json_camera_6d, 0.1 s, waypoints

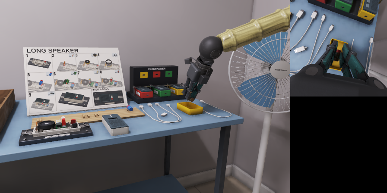R 195 -14 980, -21 72 66, 92 -8 39, 17. Camera 302, 2 -97 -24
{"arm": {"position": [0.195, -0.014, 0.980], "rotation": [-0.333, -0.688, 0.645, 0.918, -0.082, 0.388], "gripper": 0.017}}

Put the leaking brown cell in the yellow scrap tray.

{"arm": {"position": [0.194, 0.003, 0.978], "rotation": [-0.333, -0.688, 0.645, 0.918, -0.082, 0.387], "gripper": 0.000}}
